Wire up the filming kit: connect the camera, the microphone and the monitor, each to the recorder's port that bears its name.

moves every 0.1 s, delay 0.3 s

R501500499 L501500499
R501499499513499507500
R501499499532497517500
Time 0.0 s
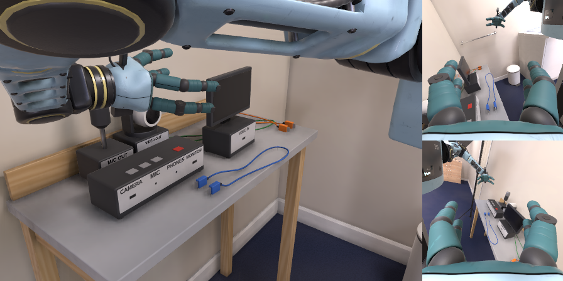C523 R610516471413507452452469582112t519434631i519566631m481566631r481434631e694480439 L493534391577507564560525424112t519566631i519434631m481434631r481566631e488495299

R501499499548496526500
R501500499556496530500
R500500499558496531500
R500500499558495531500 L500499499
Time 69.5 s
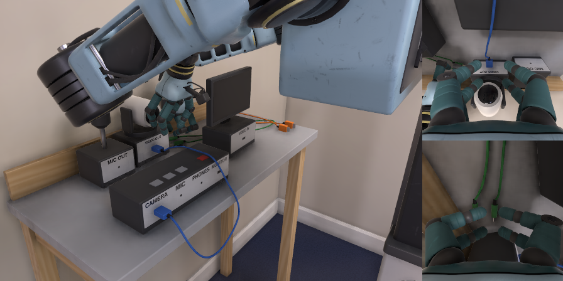C523 R479597485495600507556508418016t519484609i519516609m481516609r481484609e555520485 L478573445474594521439501421036t518526631i519474631m481474631r481526631e464528363

Re489476502
Re487475500
Re486474498
hold
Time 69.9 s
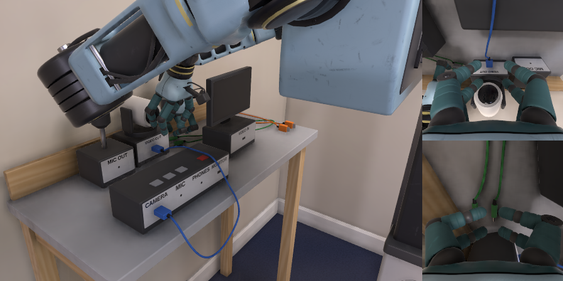C523 R479598485495600507556509418016t519484609i519516609m481516609r481484609e554516486 L478573445474594520439501421036t518526631i519474631m481474631r481526631e464528363

Re493489498
hold
hold
hold
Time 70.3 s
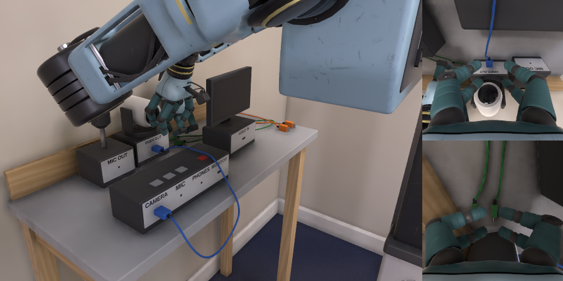C523 R479598485495600507556509418016t519484609i519516609m481516609r481484609e550507486 L478573445474594521439501421036t518526631i519474631m481474631r481526631e464528363

hold
R500507499500501500500
R500515498501502500500
R500519498
R501518498
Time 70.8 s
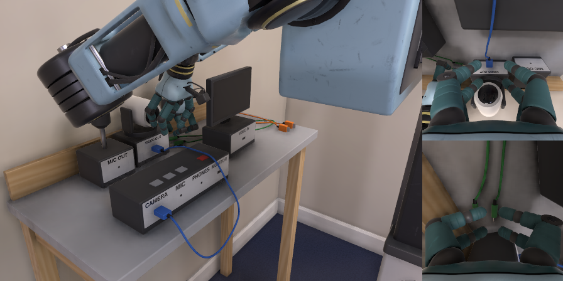C523 R479598485495600507556509418016t519484609i519516609m481516609r481484609e550506486 L478573445474594521439501421036t518526631i519474631m481474631r481526631e464528363

R501515499
R501513499
R501508499
hold
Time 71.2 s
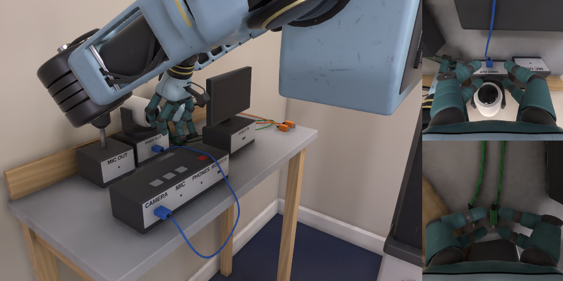C523 R479604485496600508555509417016t519484609i519516609m481516609r481484609e548510484 L478573445474594521439501421036t518526631i519474631m481474631r481526631e464528363

hold
Rt500505500i500495501m500496501r500505500
Rm500496501
Rt500505500m500496501r500505500
Rt500505499i500495500m500495500r500505500
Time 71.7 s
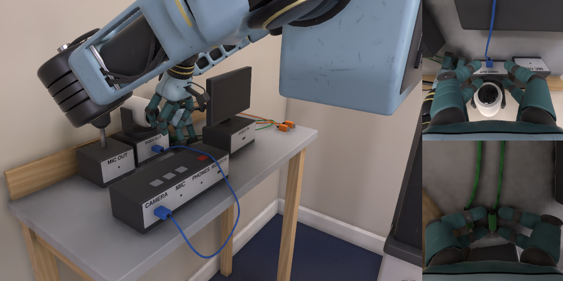C523 R479607484495600508555509417015t519484609i519516609m481516608r481484609e547512483 L478573445474594521439501421036t518526631i519474631m481474631r481526631e464528363

Rt500505499i500495500m500495500r500505500
Rt500501500i500499500m500500501r500501500
Rt500506496i500492494m500492495r500508494
Rt500511491i500484487m500485487r500516486
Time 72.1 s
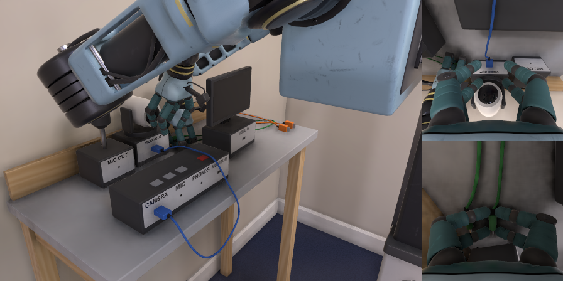C523 R479607484495600508555509417005t519490609i519511609m481511609r481489609e548512483 L478573445474594521439501421036t518526631i519474631m481474631r481526631e464528363

Rt500514487i500480481m500480481r500520481
Rt500512490i500482484m500485487r500515487
Rt500510492i500485487m500489491r500511491
Rt500508494i500487490m500492494r500509494
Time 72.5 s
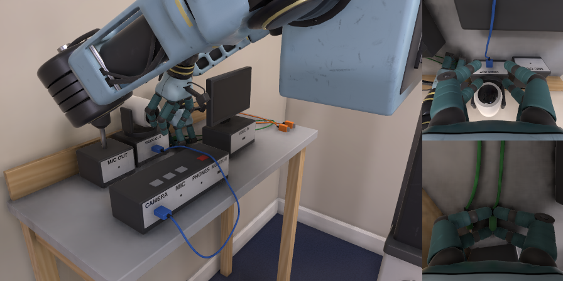C523 R479607484495600508555509417000t519492608i519509608m481507607r481493607e547512483 L478573445474594521439501421036t518526631i519474631m481474631r481526631e464528363

Rt500507496i500490493m500494496r500506496
Rt500505497i500493495m500497498r500503498
R501499499t500503498i500496497m500499500r500501500 L499498498502500499500
R500495499t500503499i500496498m500500501r500500501 L493489492509500492500
R500489499500501500500 L486478484518501485500
R500480498499501501500 L480470478524501480500
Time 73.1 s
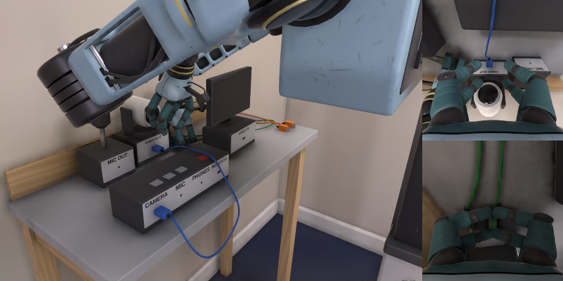C523 R479607484495600508555509417000t519493608i519508608m481505606r481495606e548512483 L478573445474594521439501421036t518526631i519474631m481474631r481526631e464528363

R499472496498502501500i500494496m500498499r500502499 L478467475526501478500
R498460493496504503500t500504497i500493495e508478511 L478466475527501477500
R497449490494507504500t500505497i500492495m500497498r500503498e512473513 L479466476527502477500
R496439488491509506500e517471515 L479467477527502477500
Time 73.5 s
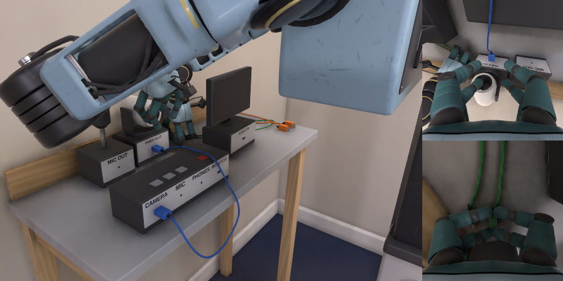C523 R479602484495600507554509416000t519493609i519509609m481506607r481495607e548510484 L473566440491591541441528424036t518526631i519474631m481474631r481526631e460529348

R495434485488510507500t500506496i500491494m500495497r500504497e518474514 L479467477526502477500
R494431484487511507500e518473512 L478467478526502477500
R494430484487511506500t500507495i500490493m500494496r500506496 L477467478526502477500
R494429484486511506500 L477468478527502476500
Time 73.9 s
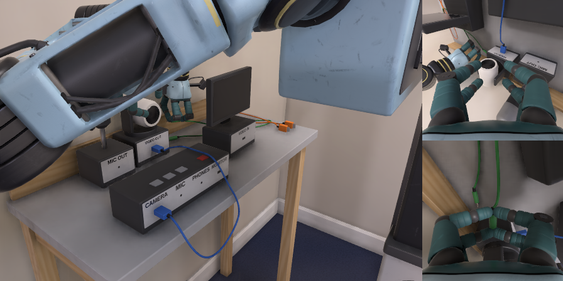C523 R477584481489599500546505412000t519493610i519509610m481506607r481495607e553501489 L466554432516572567453565441036t518526631i519474631m481474631r481526631e459527323

R494430483486512505500t500507494i500489492m500493495r500507495 L478469480526502477500
R493435482484512505500e510482503 L485478486518501484500
R492443480483513506500t500508494i500488491m500492494r500508494 L493488493510501492500
R491458478479515506500
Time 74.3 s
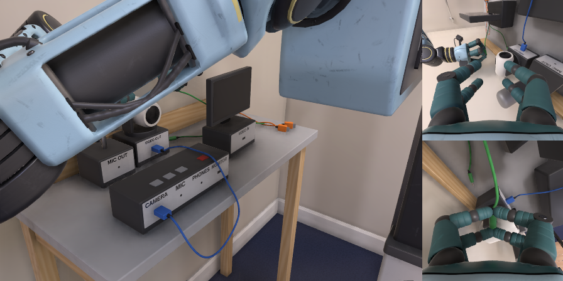C523 R475560475480597487534494406000t519493610i519508610m481506607r481495607e560492493 L459542425534541584474590466036t518526631i519474631m481474631r481526631e464525307

R490473474475517506500t500509493i500487490m500491493r500509493
R488487471472519506500 L501500500
R487496469469519506500i500486489m500490492r500510492
R487500468468519505500t500510492i500485488m500489491
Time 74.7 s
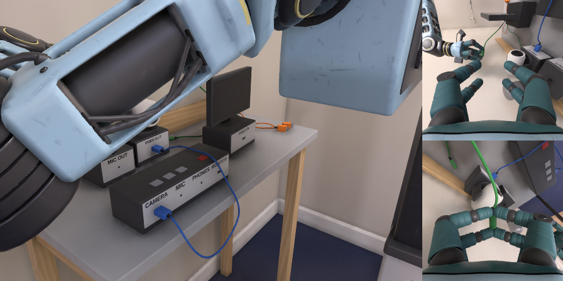C523 R472541467470591471518476405000t519493609i519508610m481506607r481495607e563487495 L456537422539527588483596478036t518526631i519474631m481474631r481526631e468527304

R487501467466518504500i500485487r500511491
R487501468466516502500e501528499
R487502467465515501500t500511491i500484486m500488490r500512490e499531497
R486503467464513500500i500484485m500487489r500513489e499534495
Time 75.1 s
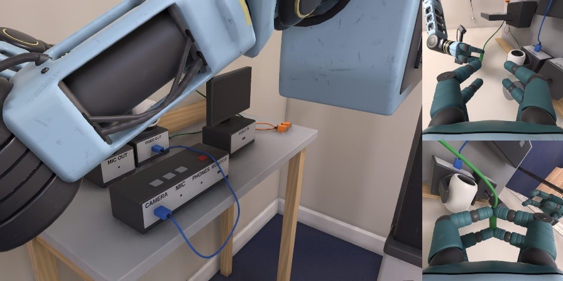C523 R466539455456574449500443418000t519493609i519508610m481505607r481495607e566494496 L456537422539527588483596478036t518526631i519474631m481474631r481526631e468528304

R485503466464512500500
R482505464468509499500t500511490i500483485m500486488r500514488
R480507464474507499500
R486506474483504499500t500512490i500482484m500485487r500515487
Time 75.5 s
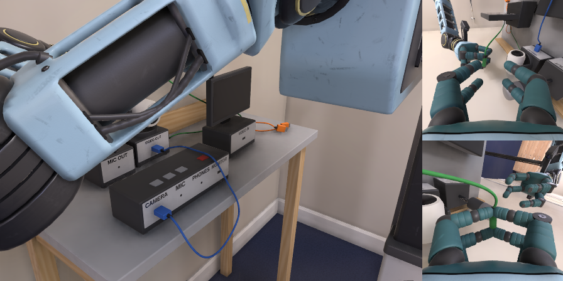C523 R461539443446549431487415449000t519494609i519507609m481505607r481495607e566504495 L456537422539527588483596478036t518526631i519474631m481474631r481526631e468527304

R493503486
Rt500512489i500481482m500484485r500516485
hold
Rt500513488i500480481m500483484r500517484
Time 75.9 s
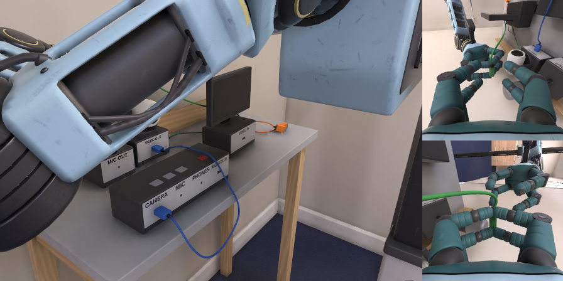C523 R455541432442529424483404476000t519494609i519507609m481505608r481495607e562516491 L456537422539527588483596478036t518526631i519474631m481474631r481526631e468528304

hold
hold
hold
L502499500
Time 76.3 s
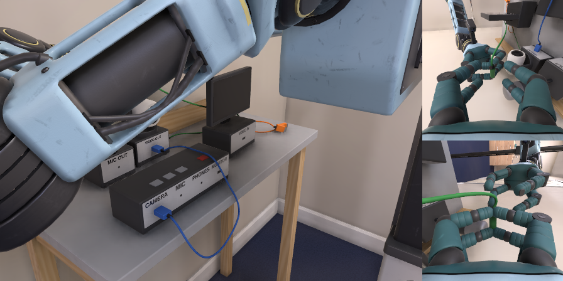C523 R455541432441528424483404478000t519494609i519507609m481505608r481495608e562517490 L456537422539527588483596478036t518526631i519474631m481474631r481526631e468528304

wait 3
L506503509
L511506517501500500500
R501500501 L513507522
L512506520
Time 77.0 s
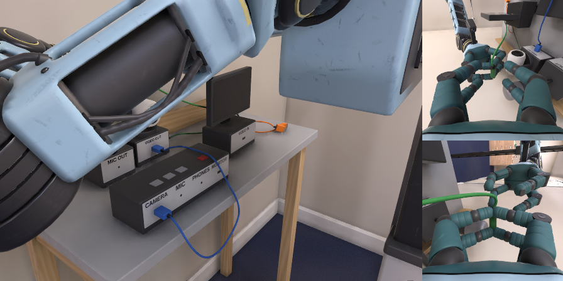C523 R455541432441528424483404478000t519494609i519507609m481505608r481495608e562517490 L456537422539527588483596478036t518526631i519474631m481474631r481526631e468528304

L508503513
hold
R502499499
Lt500495500i500505500m500505500r500495500
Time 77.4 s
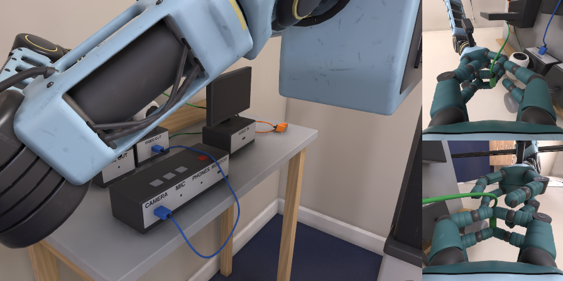C523 R455541432441528424483404478000t519494609i519507609m481505608r481495608e562517490 L460540430539526588483596479036t518526631i519474631m481474631r481526631e467531309

hold
Lt500495500i500505500m500505500r500495500
Lt500495500i500505500m500505500r500495500
Lt500495500i500505500m500505500r500495500
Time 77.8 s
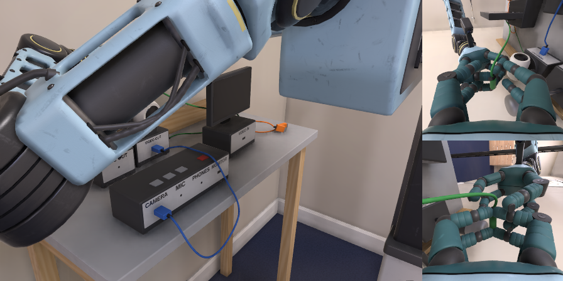C523 R455541432441528424483404478000t519494609i519507609m481505608r481495608e562517490 L460540430539526589483596479032t518524631i519476631m481476631r481524631e467532310

Lt500495500i500505500m500505500r500495500
Lt500495500i500505500m500505500r500495500
Lt500495500i500505500m500505500r500495500
Lt500495500i500505500m500505500r500495500
